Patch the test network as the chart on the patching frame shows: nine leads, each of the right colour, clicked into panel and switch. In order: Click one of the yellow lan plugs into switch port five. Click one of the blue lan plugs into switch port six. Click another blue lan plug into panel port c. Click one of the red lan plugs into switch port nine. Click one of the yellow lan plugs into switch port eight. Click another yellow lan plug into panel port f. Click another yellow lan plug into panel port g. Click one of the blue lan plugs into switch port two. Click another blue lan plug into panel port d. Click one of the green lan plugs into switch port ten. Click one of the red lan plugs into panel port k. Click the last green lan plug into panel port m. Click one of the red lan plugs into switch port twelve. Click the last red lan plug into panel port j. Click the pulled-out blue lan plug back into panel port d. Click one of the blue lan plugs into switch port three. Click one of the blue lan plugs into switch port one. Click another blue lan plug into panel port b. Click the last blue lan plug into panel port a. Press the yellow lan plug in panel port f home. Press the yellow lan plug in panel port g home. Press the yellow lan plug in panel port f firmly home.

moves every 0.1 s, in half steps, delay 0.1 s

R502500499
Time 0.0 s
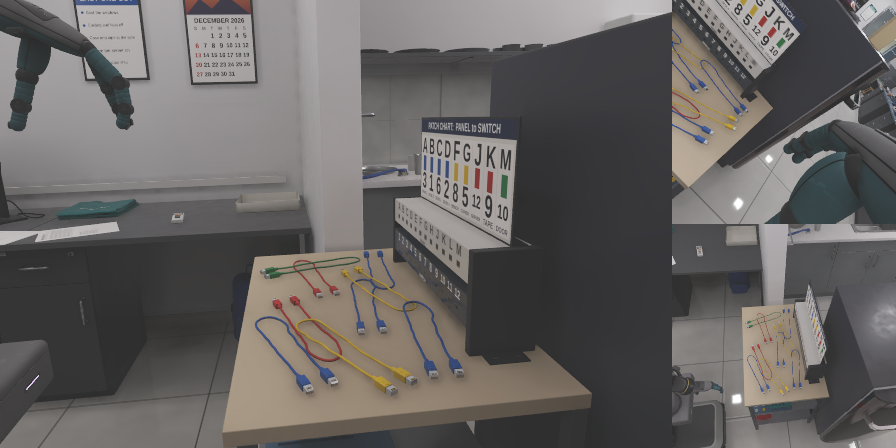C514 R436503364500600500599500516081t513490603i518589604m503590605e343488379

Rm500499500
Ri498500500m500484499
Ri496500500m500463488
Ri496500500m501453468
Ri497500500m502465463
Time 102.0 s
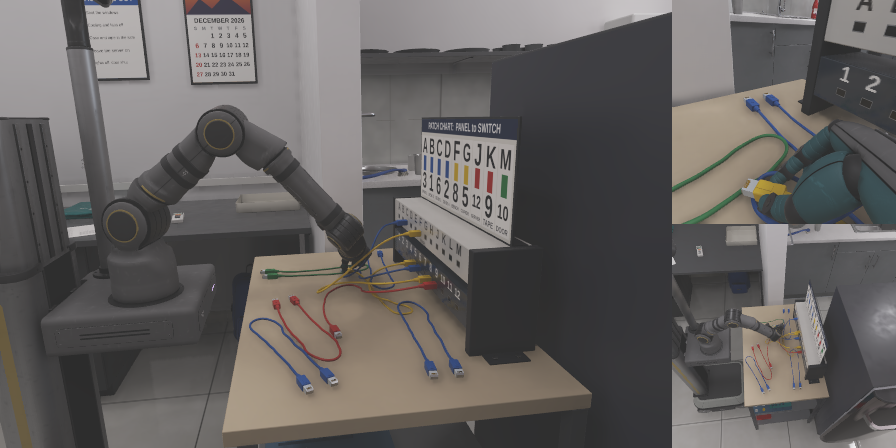C514 R507596517462578550580500560003t513527604i513549606m505537556e448509466

R497376500501490502500
R496364498501502502500m500500498
R511368498500522500500
R531376499500540500500
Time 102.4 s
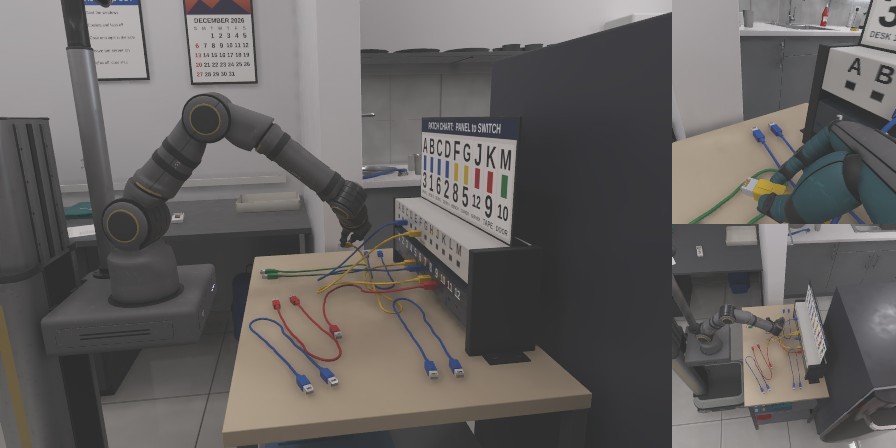C514 R507577517460577549578500563003t513527605i513549606m505537554e442502468

R551394501502556499500
R562406502503564500500
R568418502503568500500
R571422502500570500500
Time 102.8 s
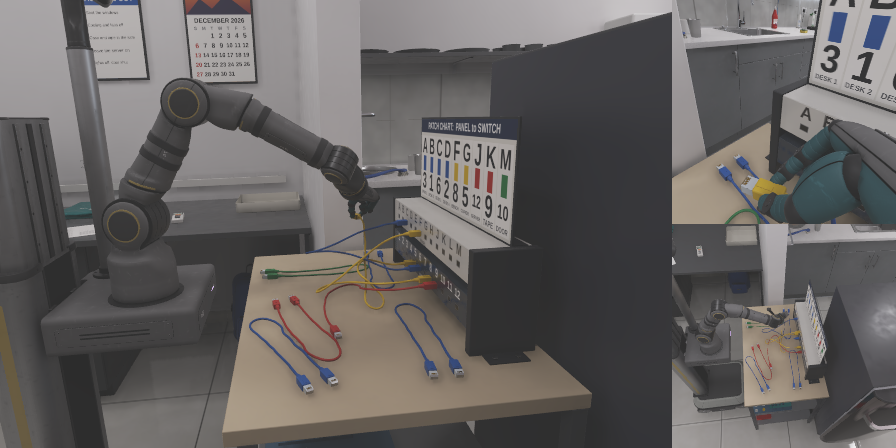C514 R515561517476577559593500538003t513527605i513549606m505537554e432495470

R571424502500570500500
R571426502500570500500
R564434498502570499500
R556444489502570499500
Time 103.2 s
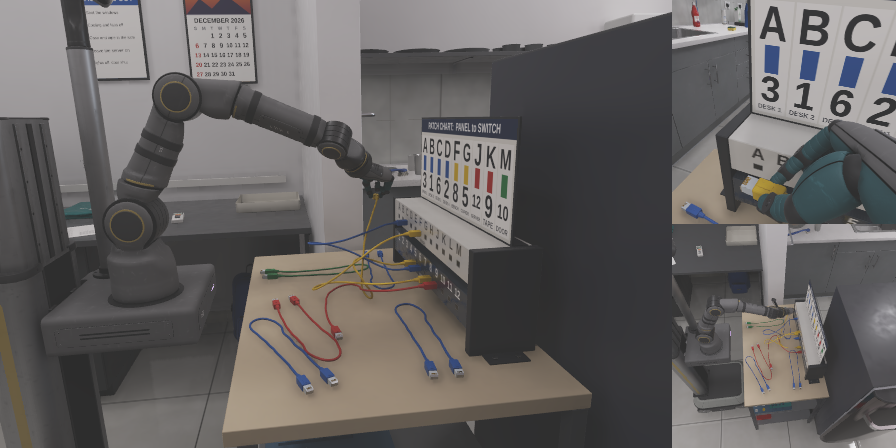C514 R528548517501577563600501496003t513527605i513549606m505537554e426492474

R540464473500570497500
R524484458500570497500
R507504441500570497500
R495522427500570497500
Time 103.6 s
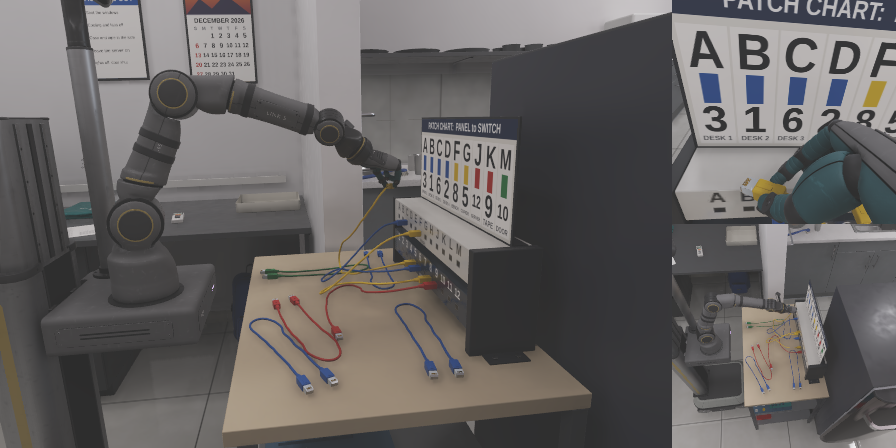C514 R534544512525577559591501460003t514527605i513549606m505537554e422491480

R486532420499570498500
R484538417500570500500
R482538415500570500500t500516495m500501499e472514584
R484536414499572498500e479526598
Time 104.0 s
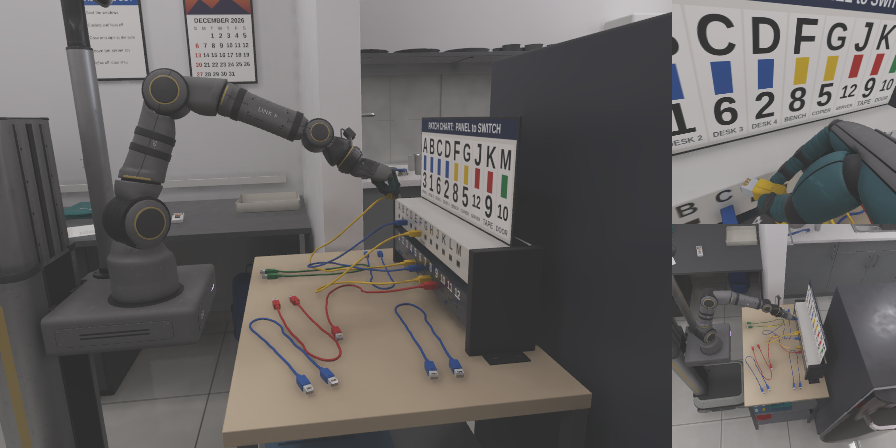C514 R532549501543577548574501432004t514527605i513549606m505537553e418491485

R484534414499572498500
R485532415496572498500
R489538417497570500500
R496544422497568500500
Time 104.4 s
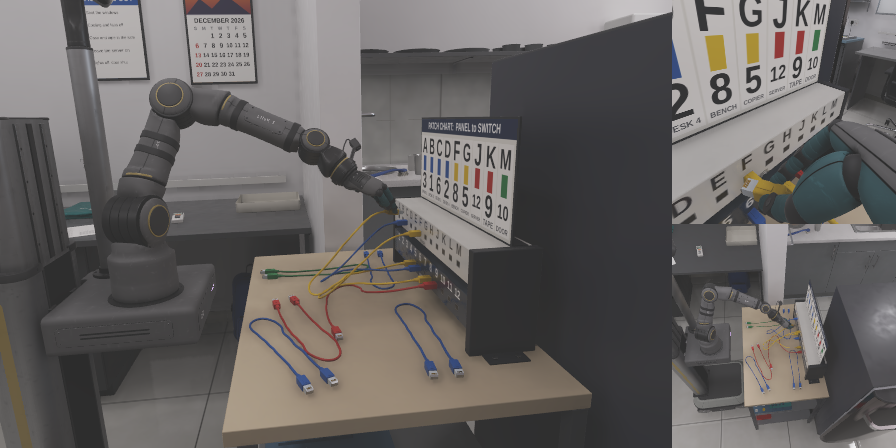C514 R530555487558576529543501410004t512527605i513549606m505538553e415495499

R513552436497556500500
R530556455497542500500
R540550476
R538540489500512500500
